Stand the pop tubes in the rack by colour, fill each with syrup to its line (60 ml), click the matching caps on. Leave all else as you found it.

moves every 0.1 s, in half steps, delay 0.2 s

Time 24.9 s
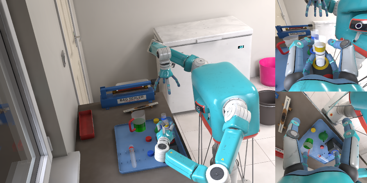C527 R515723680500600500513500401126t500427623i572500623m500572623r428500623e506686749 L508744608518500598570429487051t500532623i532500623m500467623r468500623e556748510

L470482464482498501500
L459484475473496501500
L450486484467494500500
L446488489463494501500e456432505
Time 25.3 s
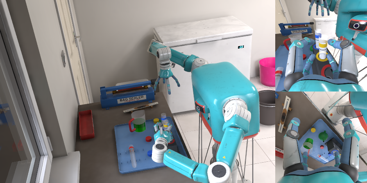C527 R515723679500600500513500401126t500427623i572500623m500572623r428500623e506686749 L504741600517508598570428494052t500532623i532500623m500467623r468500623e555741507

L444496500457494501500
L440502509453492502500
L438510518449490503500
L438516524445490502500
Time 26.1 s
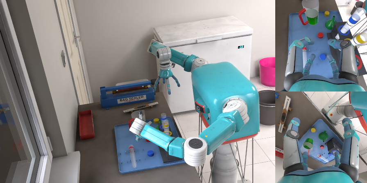C527 R515723680500600500513500401126t500427623i572500623m500572623r428500623e506686749 L477745602507569572568444547052t500532623i532500623m500467623r468500623e531714519

L441524529443490502500
L449528527445492502500
L466536519451492500500
L480540511455492501500
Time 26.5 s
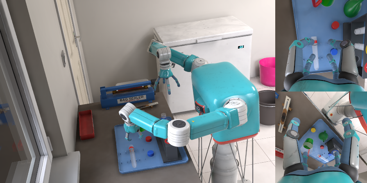C527 R514723680500600500513500401126t500427623i572500623m500572623r428500623e506686749 L463752608502593537564471571052t500532623i532500623m500467623r468500623e517703540

L491534506468496502500
L499524504480498501500
L502512501490498501500
hold
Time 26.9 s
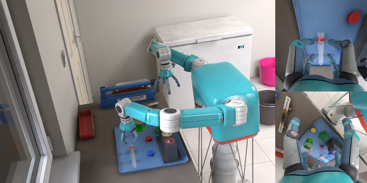C527 R514723680500600500513500401126t500427623i572500623m500572623r428500623e506686749 L457760610500600504561496579052t500532623i532500623m500467623r468500623e512701559

hold
hold
hold
L503510497
L503526495
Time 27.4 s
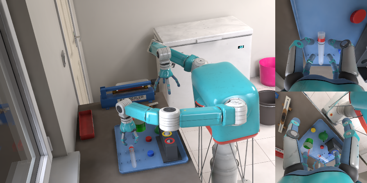C527 R515723680500600500513500401126t500427623i572500623m500572623r428500623e506686749 L457762610500600500560500580052t500532623i532500623m500467623r468500623e511702561

L502538493500502500500
L502542493
L503540495
L504534499
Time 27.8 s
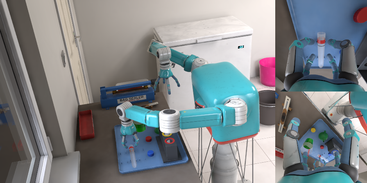C527 R514723680500600500513500401126t500427623i572500623m500572623r428500623e506686749 L458768609500600500561500579052t500532623i532500623m500467623r468500623e511705560

L502526501
L502516501t500497500i496500500m500503500r503500500
L500508500t500490500i490500500m500511500r510500500
Lt500497499i494500498m500505499r505500499
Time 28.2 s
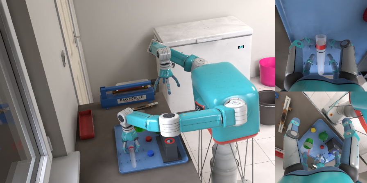C527 R514723680500600500513500401126t500427623i572500623m500572623r428500623e506686749 L458776608500600500561500579052t500532623i532500623m500467623r468500623e511709560

Lt500499500i498500500m500501500r501500500
L502498500t500498500i497500500m500502500r502500500
Lt500492498i489500497m500511497r510500497
Lt500487496i481500493m500518494r518500494
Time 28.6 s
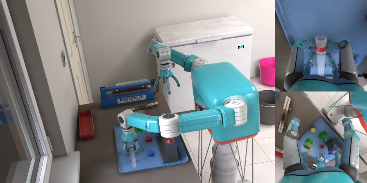C527 R514723680500600500513500401126t500427623i572500623m500572623r428500623e506686749 L458777608500600500561500579042t500528622i527500623m500472622r473500622e511710560

L502496500t500486494i480500491m500519492r519500492
L502488501
L502476501502500501500t500488495
L505456497508502500500e507472478
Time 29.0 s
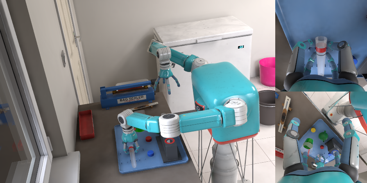C527 R514723680500600500513500401126t500427623i572500623m500572623r428500623e506686749 L458777608500600500561500579035t500524622i524500622m500476622r476500622e511710560

L513438493515502500500
L519422487527504499500
L527414483537506499500
L530410480543508499500
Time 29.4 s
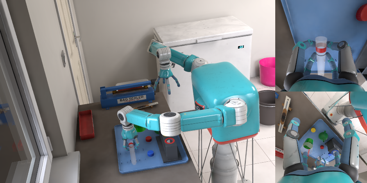C527 R514723680501600500513500401126t500427623i572500623m500572623r428500623e506686749 L460767608500600509562493578034t500524622i524500622m500476622r476500622e513703551

L533410477545508499500
L538418472547508498500
L545428466549508498500
L550436461551508497500
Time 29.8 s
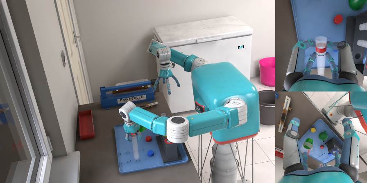C527 R514723680501600500513500401126t500427623i572500623m500572623r428500623e506686749 L465750604502593536565472570034t500524622i524500622m500476622r476500622e519701537

L555442455551508499500
L557446455551508499500
L557446455551508497500
L557446455551510497500
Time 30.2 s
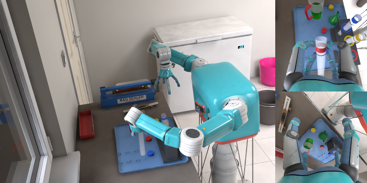C527 R514723680501600500513500401126t500427623i572500623m500572623r428500623e506686749 L476735596505573568569448550034t500524622i524500622m500476622r476500622e532707519

L557448457551510499500
L557456463551508499500e561532462
L555466474549508498500e556534469
L552480487545508497500e545544481
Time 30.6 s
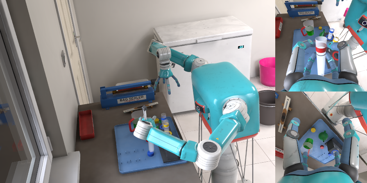C527 R514723680501600500513500401126t500427623i572500623m500572623r428500623e506686749 L488723587511541590570433522034t500524622i524500622m500476622r476500622e546715507

L549494496539508498500
L537500501529506499500
L524502504518504499500
L513500503510502499500
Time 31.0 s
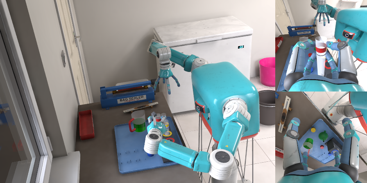C527 R515723679500600500513500401126t500427623i572500623m500572623r428500623e506686749 L499718583516509598570429495034t500524622i524500622m500476622r476500622e557723502

L504498501
hold
hold
hold
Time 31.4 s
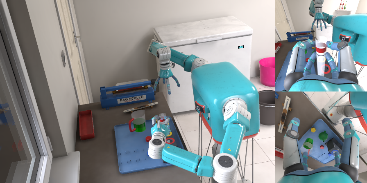C527 R515723680500600500513500401126t500427623i572500623m500572623r428500623e506686749 L502718583517500598569429487034t500524622i524500622m500476622r476500622e559727501

hold
hold
L502498501
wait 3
L517502516
L529504534
L534504537
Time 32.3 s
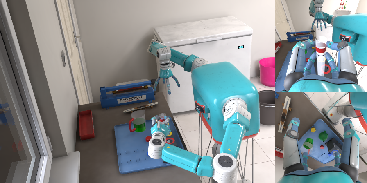C527 R514723679500600500513500401126t500427623i572500623m500572623r428500623e506686749 L504719585517500598569429488034t500524622i524500622m500476622r476500622e560727501

L531504533
L523502525
L514502515
L508508508
